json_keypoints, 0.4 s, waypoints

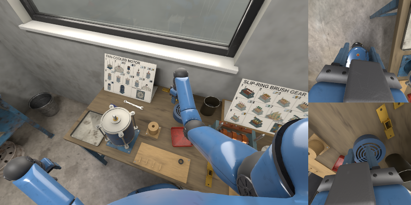R 627 -282 143, 0 1 -100, 55 -83 0, 35. L 333 442 134, 13 12 -99, 67 -75 -1, 58. Base. Head -13 53. Camera 104 -18 863, 59 -13 -80, -22 -98 0
{"right": {"points": [626.5, -282.7, 262.7, 611.6, -258.9, 142.8, 642.1, -304.8, 142.6]}, "left": {"points": [318.4, 427.3, 252.0, 359.2, 412.6, 133.6, 307.6, 470.5, 134.0]}, "base": [0.0, 0.0, 0.000], "head": [-0.220, 0.921]}

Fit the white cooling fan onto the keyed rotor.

{"right": {"points": [625.6, -280.8, 263.4, 610.2, -258.1, 143.4, 641.0, -303.8, 143.5]}, "left": {"points": [317.7, 428.6, 251.6, 358.7, 413.9, 133.3, 307.1, 471.8, 133.6]}, "base": [-48.0, -32.1, -0.183], "head": [-0.218, 0.920]}
